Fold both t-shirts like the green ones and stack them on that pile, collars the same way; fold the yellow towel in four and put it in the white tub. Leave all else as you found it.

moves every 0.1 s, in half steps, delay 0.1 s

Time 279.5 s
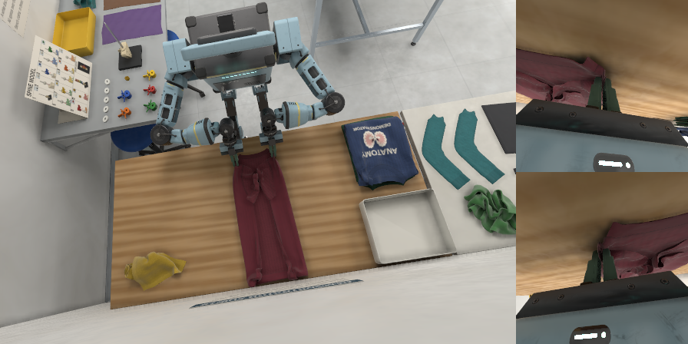C571 R448815368508583445599500514006e367773393 L498815380508583445599500514005e569773425

R499430520516500504500 L495430518514500502500
R499426522519500505500e513456480 L495422519518500503500e493456477
R497426522520500503500e509440477 L497422520520500503500e496438475
R497426522520500503500e505424479 L495422519520500503500e500420476
R495428519519500505500e503412482 L495422518522500503500e499408478
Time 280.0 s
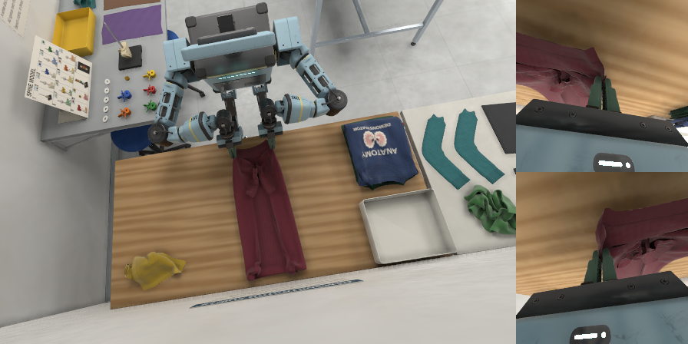C571 R448797373506590458599500515005e370762389 L497797384505590457599501514005e568762420

R496428516521500505500e502406486 L496422514522500503500e500404486
R498428512522500503500e501408494 L498424512522500503500e499406492
R499426508520500503500e500410500 L499422508520500503500e498414498
R497428506518500503500e501416504 L499420504518500503500e494424501
R499426504518500503500e505426507 L500420500518500503500e493428503
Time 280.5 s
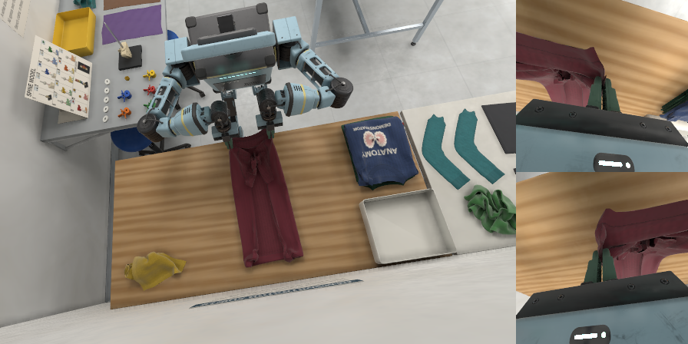C571 R447777377503597475599500515005e370738386 L496776388503597475599501515005e568737417

R499426504518500503500 L500422500518500503500
R500426502518500505500 L499420496518500503500
R498430502518500505500e508426515 L499424494516500502500
R500444502514500502500e503426519 L501440494512500500500e489420519
R500458500508502501500e502454514 L503458496510500499500e495428521
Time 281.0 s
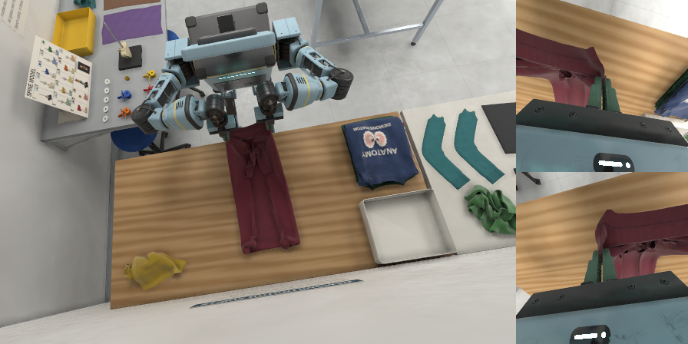C571 R447757378501600492599501515005e373720388 L496754387500600491599501515005e565723416

R498482502e503480507 L500478498
R500494498502500500500 L500494498
hold
hold
hold
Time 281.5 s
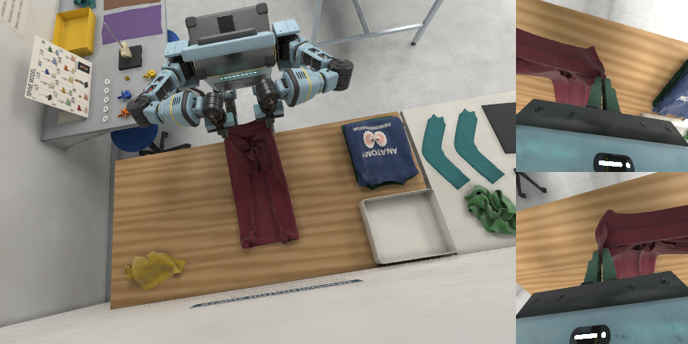C571 R447751378500600497599500515005e373714390 L496748386500600496599500515005e564714419

hold
hold
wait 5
B502500500
B509500500
B522501500
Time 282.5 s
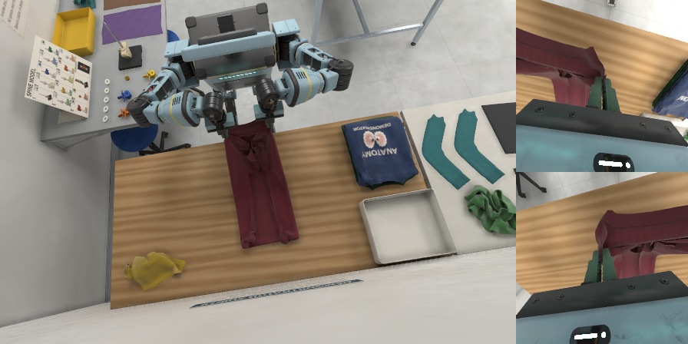C571 R447751378500600496599500515005e373714390 L496748386500600496599500515005e564714419

B535501500
B546502499
L501504492 B555502499
B560503499
B562503500
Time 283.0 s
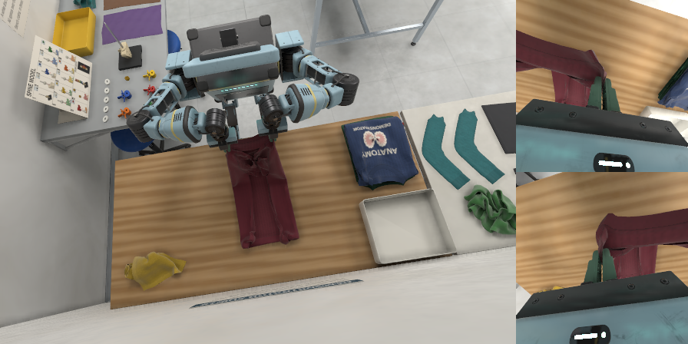C571 R451751358500600496599500515005e377714370 L500748367500600496599500515005e567714399

B560503500
B555502499
B548502499
B538502500
B526501500
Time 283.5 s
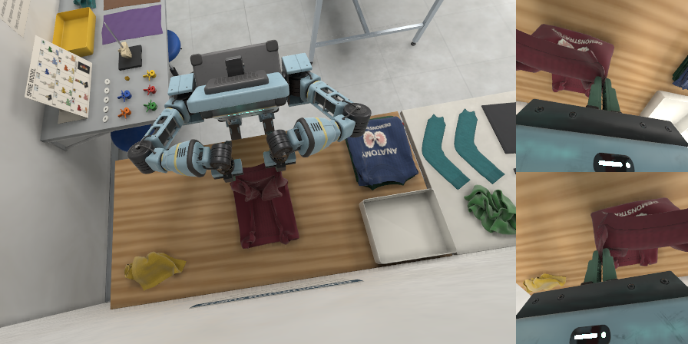C571 R456752327500600497599500514005e382714340 L505748335500600496599500514005e573714368

B512500500
hold
hold
R499498504
hold
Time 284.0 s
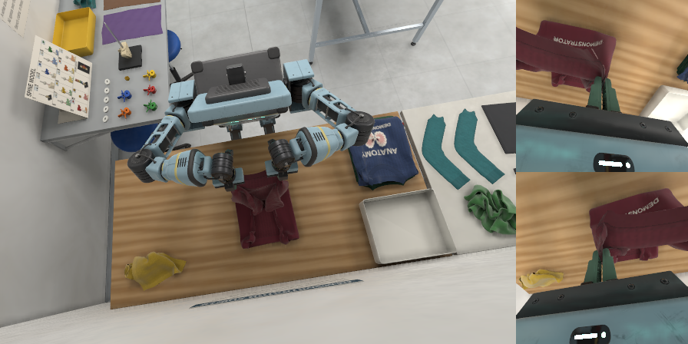C571 R458751321500600496599500514005e384714333 L506748329500600496599500514005e574714361

hold
hold
hold
hold
hold
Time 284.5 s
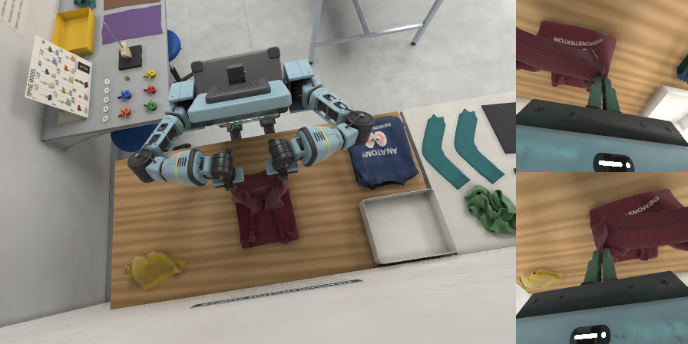C571 R458751321500600496599500514005e384714333 L506748329500600496599500514005e574714361

R500516500504500501500 L501516496504500501500
R500534498508500501500 L503534494508500501500
R503550494512500502500 L504552488512500502500
R503558490514500502500 L504562484514500502500
R504560486514498502500 L505564480516498502500
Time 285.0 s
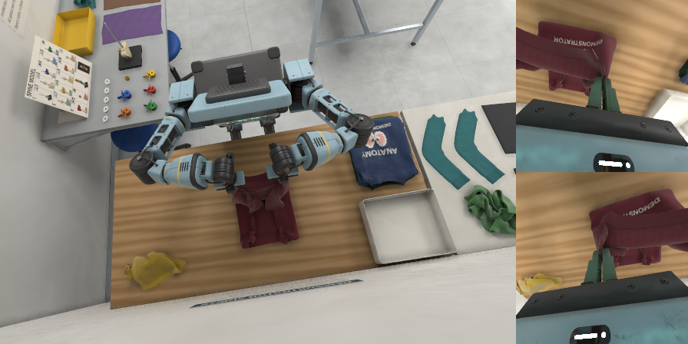C571 R458758320500600502599500514005e384718331 L507755328499600501599500514005e574718360

R504556484514498502500 L505560477514498502500
R505552479512500502500 L506556471512500502500
R506550471510500501500 L507552465510500501500
R507548463510500501500e520524491 L508548457510500501500e480520485
R506544456510500501500e525520492 L509548453510500501500
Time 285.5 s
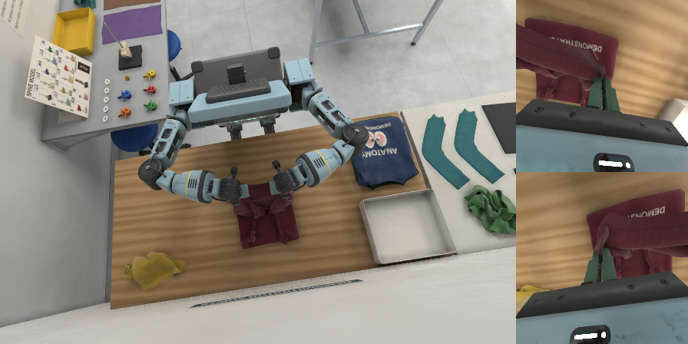C571 R459773315498599514599500515005e387728328 L508771320497599514599500515005e573728356

R509542453510500501500 L507546451510500501500
R507544451510500501500 L509548449508500501500
R509542451508500501500 L509546451508500501500
R509542453508500501500 L509546451506500501500
R507542454506500501500 L507546451504500501500
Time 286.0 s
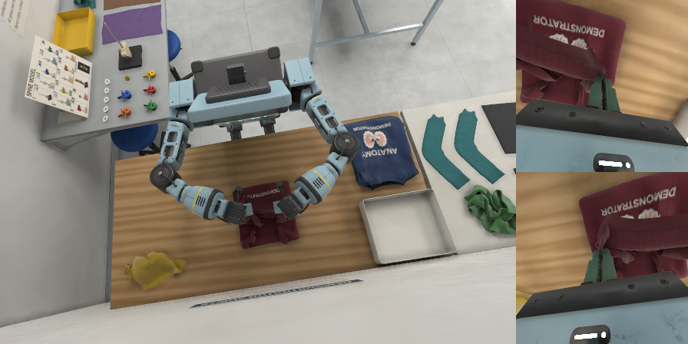C571 R461785302497597524599500515005e396735326 L511784307496597524599500515005e565735351

R507540452504500501500 L507546451504500501500
R509540453502500500500 L507546451504500499500
R509540453502500500500 L509546451504500501500
R509542455502500500500 L507546451502500500500
R508542457502500500500 L507544452
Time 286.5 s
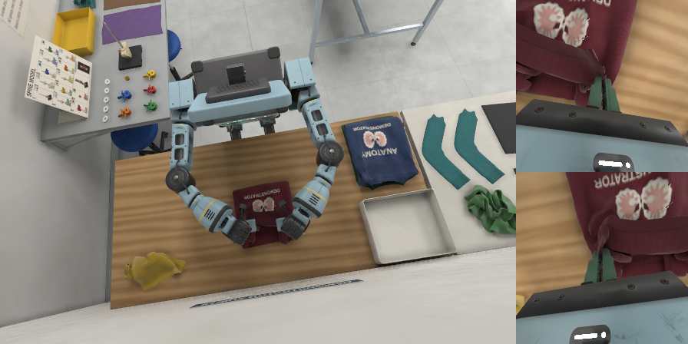C571 R463797289496596528599500515005e409742325 L513796293495596529599500515005e552742346

R505536466 L505536462
R503524476 L504524474
R502512488 L502512486500500500500
hold
hold
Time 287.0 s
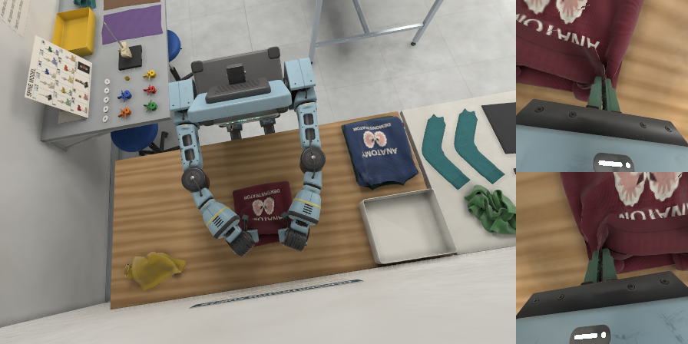C571 R465805281496596529599500515005e421746327 L514805285495596529599500515005e536747343

hold
hold
hold
R502500500
hold
hold
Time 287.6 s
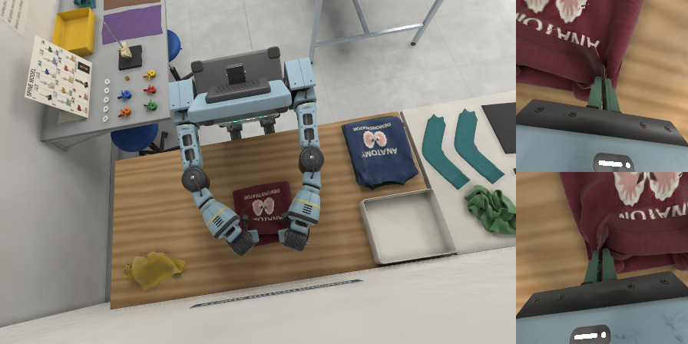C571 R465805281496596529599500515005e421746326 L514805285495596529599500515005e536747343

hold
R500500500500500500529 L500500500500500500530
hold
hold
hold
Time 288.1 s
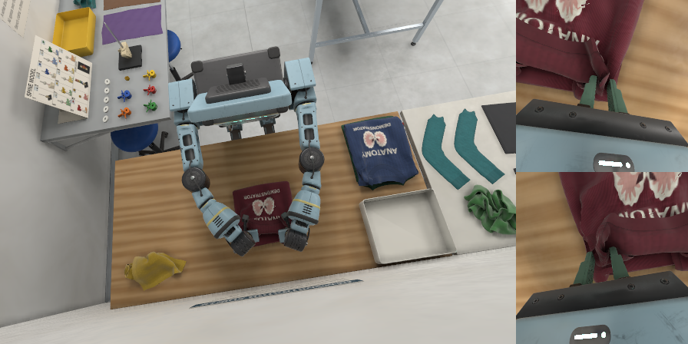C571 R465805281496596529599500515034e421746327 L514805285495596529599500515028e536747343

hold
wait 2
R497490495 L505490497
R489476490498500502500 L513476494498500500500
R485456490492500501500 L517456494492500497500
R485442492486500498500e449458493 L516442498486502496500
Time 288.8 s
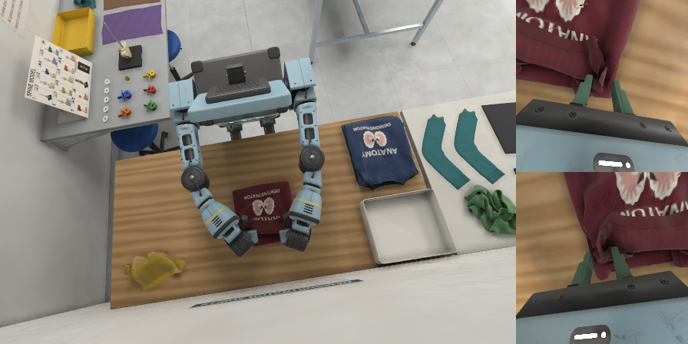C571 R463801280495596528599501515034e421745326 L516801284496596528599500515035e536745343

R486438496480500497500 L512436504480502497500e581452514
R486442502478500497500 L506440511476500497500e584452520
R487452508475500494500 L505450521472500496500
R488462516469500493500 L502462529470500496500
R488470527468500495500 L501470538468500495500
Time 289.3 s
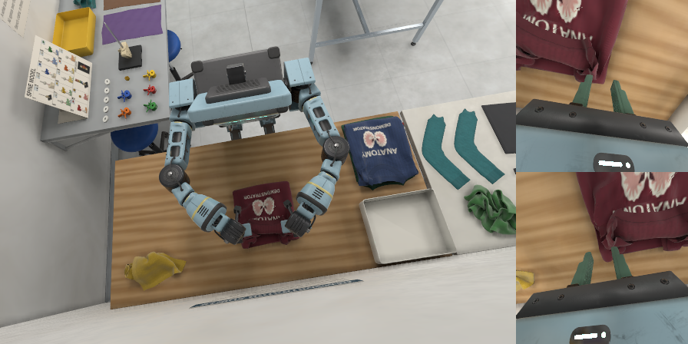C571 R460786280499600507599500515034e403734325 L519786287500600506599499515035e557734348

R488474539468500495500 L499476550468500495500
R488484541473500494500 L499484552472500498500
R491492535479500495500 L495490546480500499500
R495496523488498498500 L496496530488502498500
R499500510496498499500 L498500512
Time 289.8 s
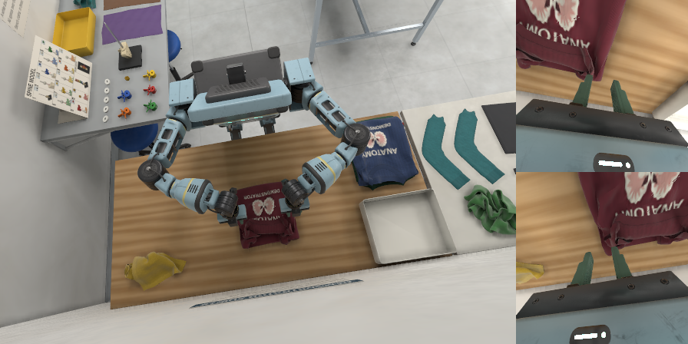C571 R457781290503598481599500514034e385729328 L518781299503598481599500515035e576730357

hold
hold
hold
R505508509498500500466 L493508507496500499466
R510518518494500499500e500498500 L488518512492500499500
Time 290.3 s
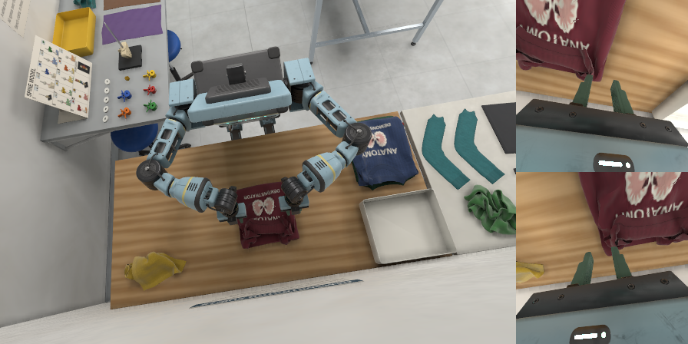C571 R457781290503598480599500515034e384729329 L518781300503598480599500515035e577730358

R514528526490500499500 L483528520488498498500e506506503
R518534531488500498500 L479536521486498498500e506506503
R520538531488500498500 L475538519484500498500
R520542529490500497500 L477542517484500500500
R520542527491500495500 L476544515486500502500
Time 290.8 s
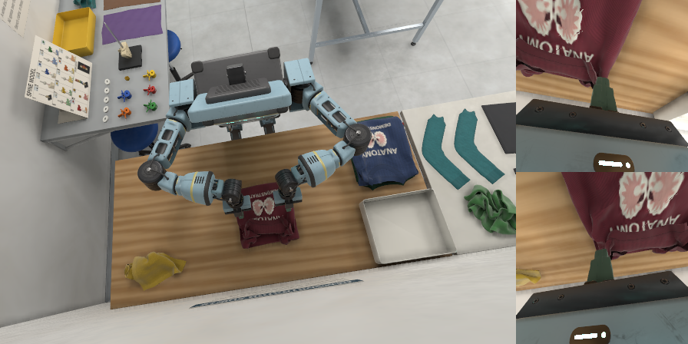C571 R461790298504596471599500515000e384731329 L513790305505595468599500515000e578732358

R519546525493500491500 L476544513487500506500
R519548523495500489500 L474548510489500508500
R521548519496500487500 L477550507490500511500
R524550514496500485500 L478550499492500511500e502530500
R525550506498500486500 L483548490494500511500
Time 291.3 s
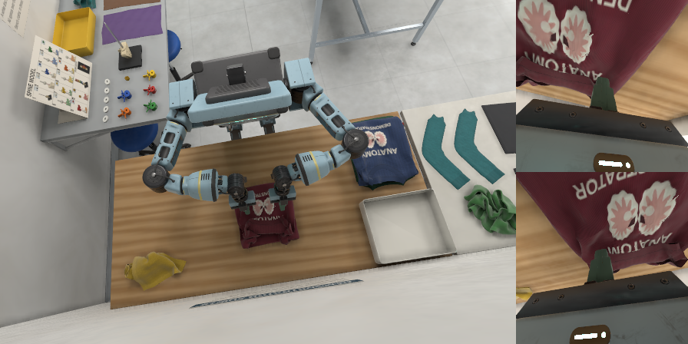C571 R467803304513593466599492515000e384739328 L506803307499591458599508515000e578741358

R523538493501500490500 L492536475497500510500
R519526480501500494500e512514498 L500518460499500508500
R515512464e510504497 L505498450
R510502455e510502497 L505488454
R506498460e510498497 L503482468
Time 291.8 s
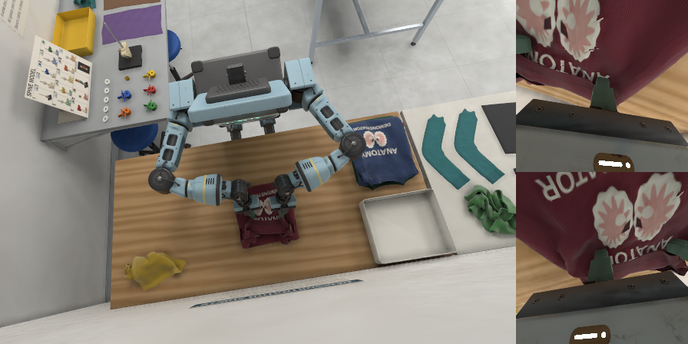C571 R472810299519592465598485514000e387745327 L505809298493589456598515515000e577746357

R504494470 L503480480
L503486492
R501498496
hold
hold
hold
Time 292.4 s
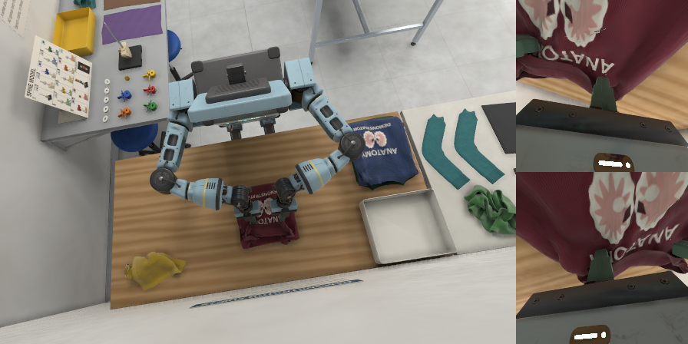C571 R473810293519592465598485514000e388745327 L506805294493589456598515515000e576744356

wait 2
R501490496 L501494496
R499480490 L501488492
R499470480 L502480486502500500500
R498468473 L503478482504500501500
R498466469502498500500 L503478478506500501500
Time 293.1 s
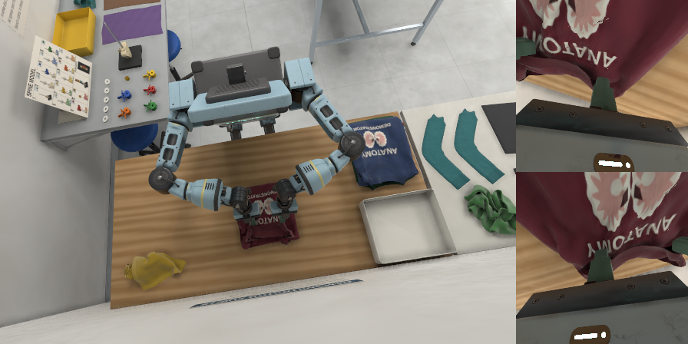C571 R472805290519592465598485514000e388743327 L506802292493590456598515515000e575743356

R501468468 L504480474508502501500
R501476464502500500500 L504484470508502501500
R501484462504500501500 L505490468508502501500
R502490458506500501500e521490497 L505496466508502501500
R502496458508500501500 L505498462508500501500
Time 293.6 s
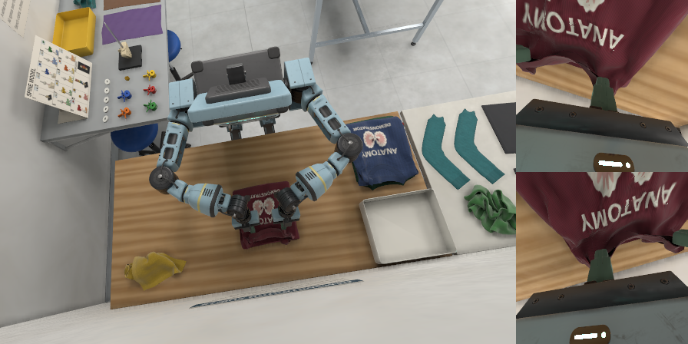C571 R473798281519593468598485515000e391740326 L507798284491593463598515515000e572741354

R504500458508498501500 L506502460508500501500
R506504458508498501500 L506504460508502501500
R506508456 L506508460e472500486
R506512460502500500500 L505512462502500500500
R505512468502500500500 L504512472502500500500
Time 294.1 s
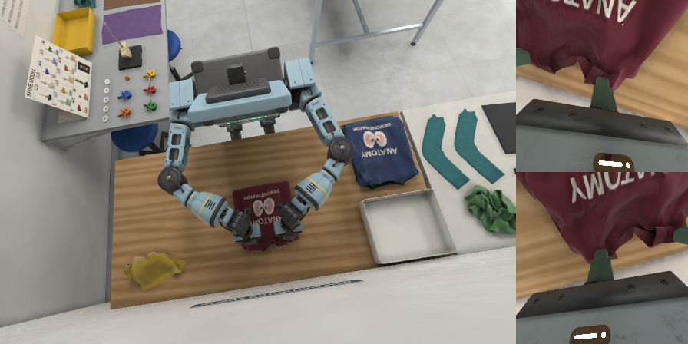C571 R474799269519595474598485515000e399741325 L509799274490595469598515515000e564742350

R503508478 L503510480
R501506490
L500502498
R500500500
hold
hold
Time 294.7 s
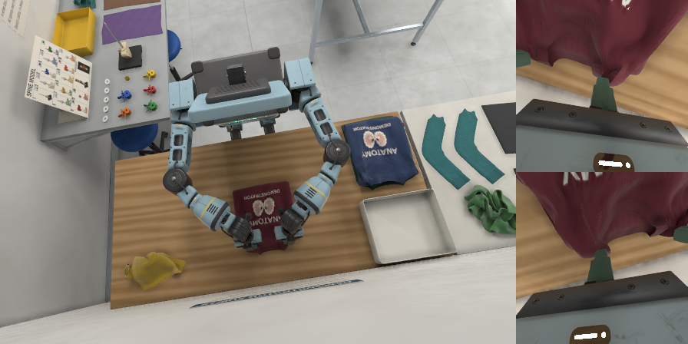C571 R474801265519595475598485515000e403743325 L509801270490595470598515515000e560743349

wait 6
R499508490 L501508490
R501516478 L503516478
R505526468 L505526468
R506530460 L508528461
R504516458498500502500 L510516459500500498500
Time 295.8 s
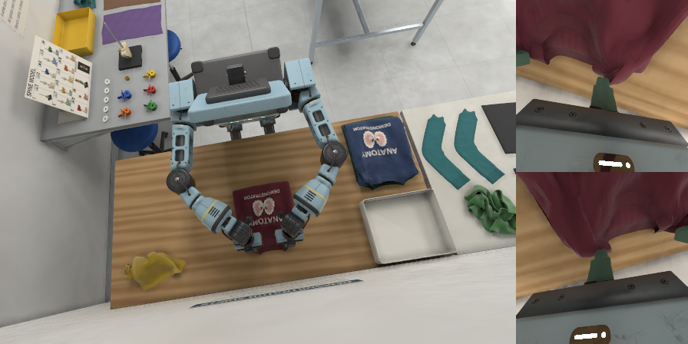C571 R475804261518595475598485515000e407746325 L510804266490595470598515515000e557745347

R500496460495500503500 L513496464499500496500
R494472475495500505500 L515472478497500493500
R487458492497500508500 L519458495497500492500
R480448499497500510500e490462499 L521450505499500490500
R473450504499500510500e480460499 L523450511501500490500
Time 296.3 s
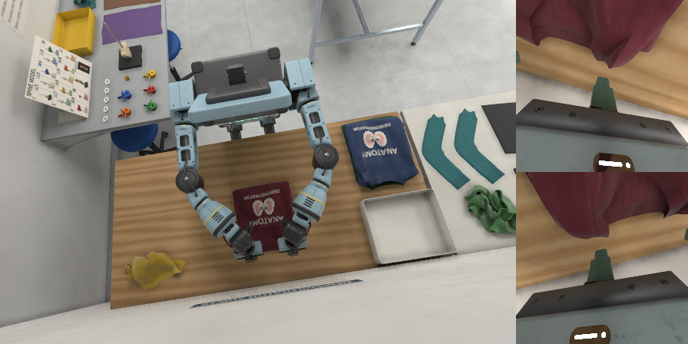C571 R474802253515595473598489515000e415745325 L514801259494595469598511515000e550745345

R471456506499500508500 L520456515503500492500
R468466510501500508500 L521466519503500492500
R467468518503500510500 L523468525503500490500e525468510
R464474525503502510500 L523474536505500491500
R463478533503502510500 L526478544507500493500
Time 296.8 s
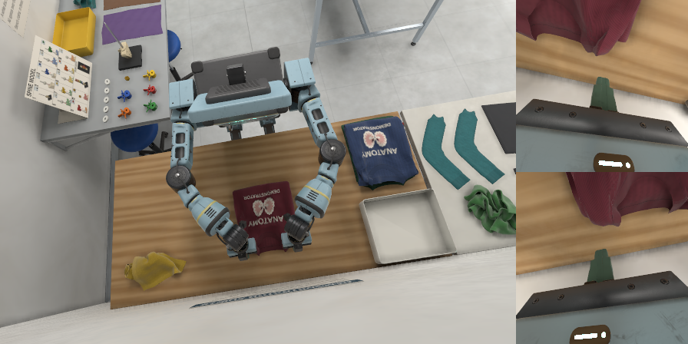C571 R466790255506596473599498515000e408736325 L520790264502596471599502515000e555737347

R462486539505500511500 L525484548507500493500
R469488534 L520488541505500493500
R476494525501500504500 L514494530
R488498512 L508498515502500498500
R497500504502500502500
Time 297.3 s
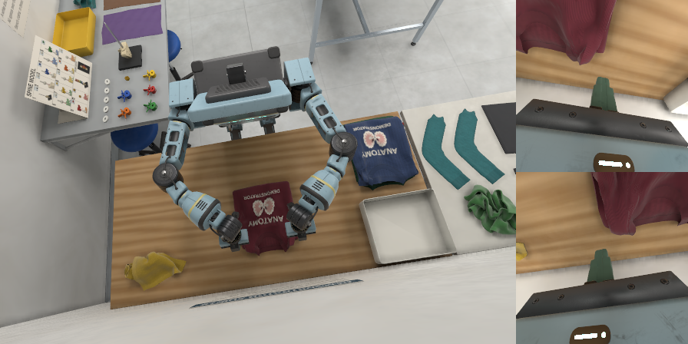C571 R457786264499597474599504515000e397732326 L525786275508597476599495515000e565733351

hold
hold
hold
hold
L498502502
hold
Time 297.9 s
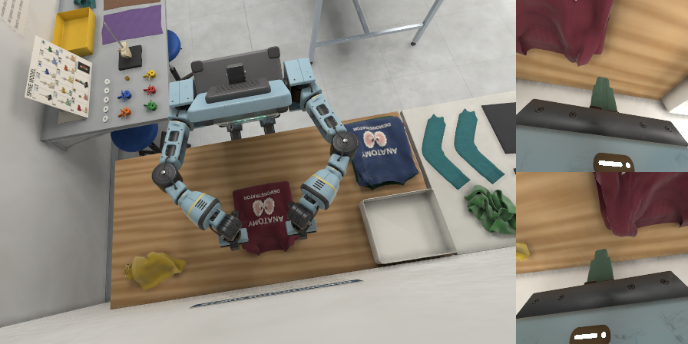C571 R457786265499597475599505515000e397732326 L526786275508597476599495515000e565733351

hold
hold
R503510508501500496540 L495508507500500502540
R508520517501500492540 L490518515499500506540
R512532526502500488540 L485530520498498512540
R516538529502500486540 L483536522498498514540
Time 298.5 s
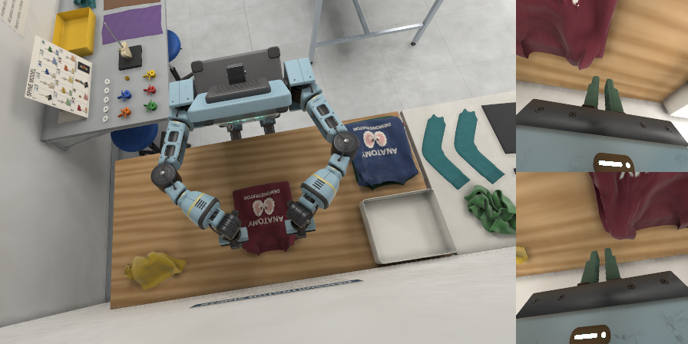C571 R457788266501597475599503515019e395734326 L524788277507597476599497515019e567734352

R514542528502500486529e471522504 L481542521498500514529
R512544526502500486500e475522503 L481544518498500514500e521522511
R511548524502500484500e480528501 L483548518498500514500
R511550520502498486500 L486548516498500514500
R508552511501498490500 L490552511498500512500
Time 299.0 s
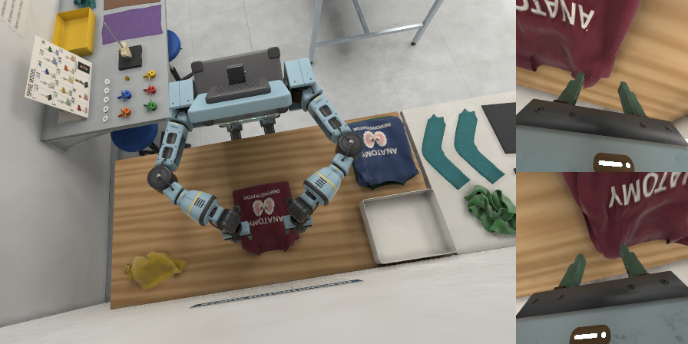C571 R461800274514596477598489515062e389740327 L520799282494596474598510515063e573741355

R503550505501500494500 L495550503
R500540502 L498540500500500502500
R500526500500500498500 L498528500
R500514500 L500514500
hold
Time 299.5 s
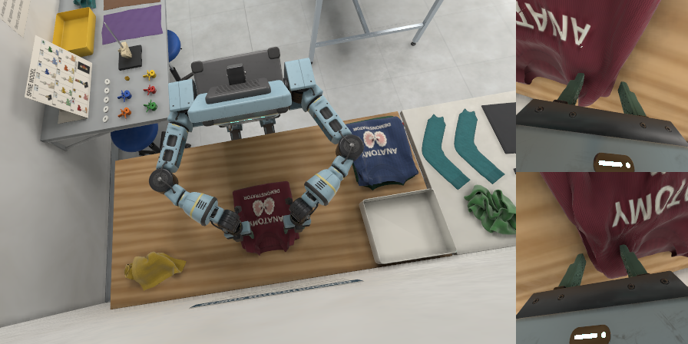C571 R462811275519596478598484515062e387747327 L518811284489596473598515515063e574748356

hold
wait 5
R500504500 L500504500
R502514498 L500514498500502502500
R504520499 L498522498
R502516498 L499516496
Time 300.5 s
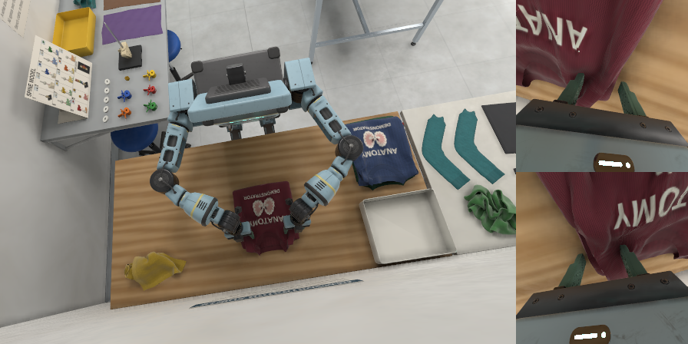C571 R462814275519595478598484515062e387748327 L518814284488596473598516515063e574749356

R502510498 L498508498
R502508498 L500506500
hold
R500506498 L500504498
L500506498
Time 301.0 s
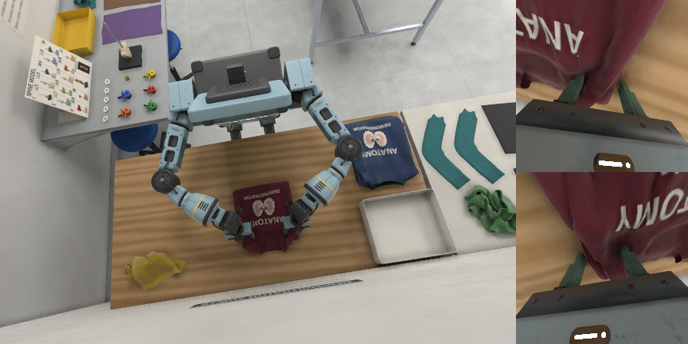C571 R463815275520595478597484515062e388750327 L518815283488596473598516514063e574750356

R500508498 L500506498
L500506498
L501508496
hold
R502510498
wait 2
